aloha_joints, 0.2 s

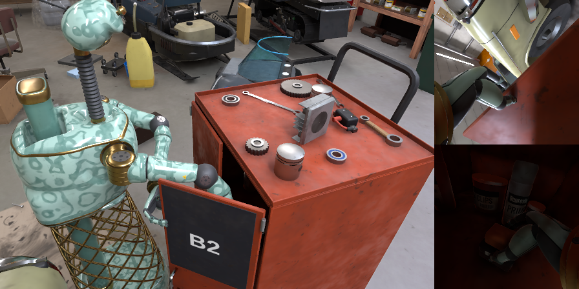R joints 87 23 -21 66 -62 56 83, 469 -312 595, 18 53 -83, 97 -24 5, 63, tips 13 1 104, 17 77 105, 3 77 106. L joints 73 -24 72 90 -74 13 -122, 145 -319 813, 28 -96 0, 96 28 0, 7, tips 13 -27 104, 18 -46 106, 3 -47 105. Torso joints 501. Camera -5 -886 1502, 38 71 -59, 89 -46 2
[1.272, -0.412, 1.258, 1.564, -1.287, 0.221, -2.124, 0.09, 0.013, -0.027, 0.104, 0.018, -0.046, 0.106, 0.003, -0.047, 0.105, 1.515, 0.408, -0.374, 1.144, -1.073, 0.979, 1.453, 0.78, 0.013, 0.001, 0.104, 0.017, 0.077, 0.105, 0.003, 0.077, 0.106, 0.501]

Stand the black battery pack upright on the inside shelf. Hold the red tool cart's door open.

[1.266, -0.410, 1.264, 1.565, -1.306, 0.209, -2.112, 0.00, 0.018, -0.061, 0.086, 0.016, -0.021, 0.092, 0.004, -0.035, 0.098, 1.546, 0.409, -0.386, 1.177, -1.081, 0.986, 1.449, 0.78, 0.012, 0.001, 0.105, 0.017, 0.077, 0.105, 0.003, 0.077, 0.106, 0.500]
